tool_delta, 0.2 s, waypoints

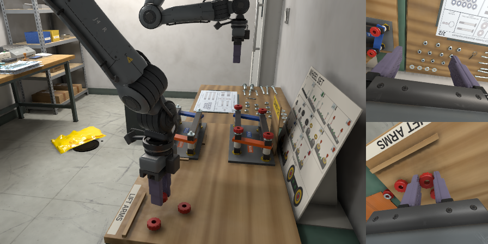R -58 429 577, 0 100 0, 42 0 91, 28. L 227 217 1239, 0 100 0, 19 0 98, 94. Base. Camera 1267, 0 38 92, 100 1 0

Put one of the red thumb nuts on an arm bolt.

R504511455500500494490 L500500500 B500500500
